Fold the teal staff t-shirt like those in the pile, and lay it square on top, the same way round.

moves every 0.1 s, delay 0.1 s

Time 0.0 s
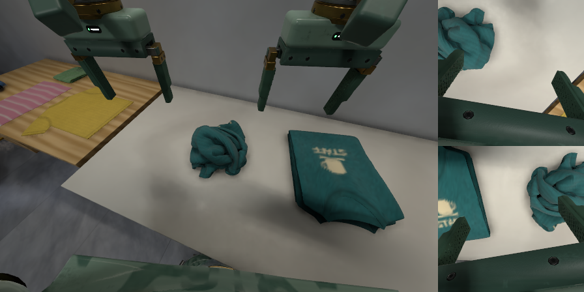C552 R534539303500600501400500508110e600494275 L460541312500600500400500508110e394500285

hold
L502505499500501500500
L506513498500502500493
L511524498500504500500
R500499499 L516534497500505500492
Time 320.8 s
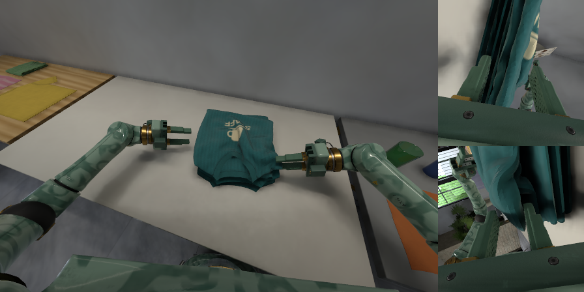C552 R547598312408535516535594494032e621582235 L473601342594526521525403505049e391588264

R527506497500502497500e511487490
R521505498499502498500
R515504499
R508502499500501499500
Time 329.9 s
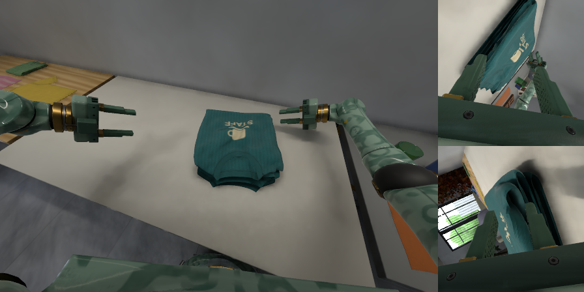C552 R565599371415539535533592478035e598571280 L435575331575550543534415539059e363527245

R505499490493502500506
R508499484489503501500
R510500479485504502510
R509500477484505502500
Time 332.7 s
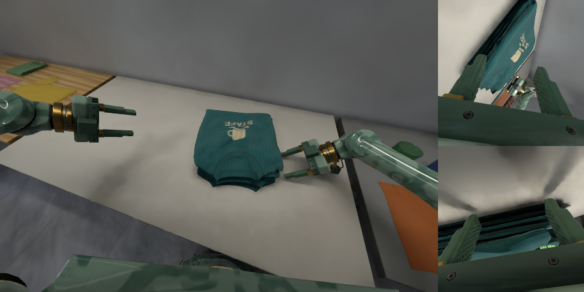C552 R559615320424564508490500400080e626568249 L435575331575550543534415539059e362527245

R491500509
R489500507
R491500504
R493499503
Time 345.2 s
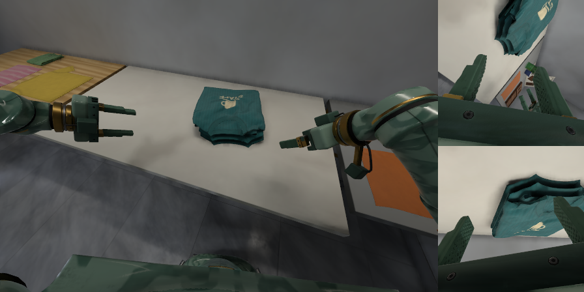C552 R557578320477581555408500462100e618575256 L435575331575550543534415539059e363527245

hold
hold
hold
hold
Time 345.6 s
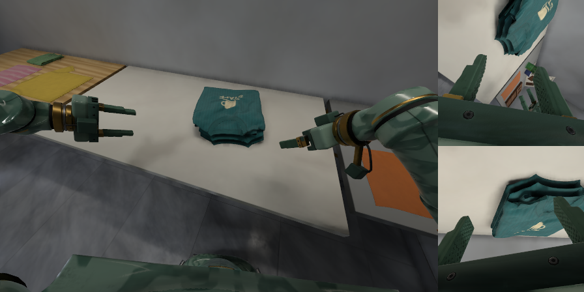C552 R557578320477581555408500462100e618575256 L435575331575550543534415539059e363527245

done
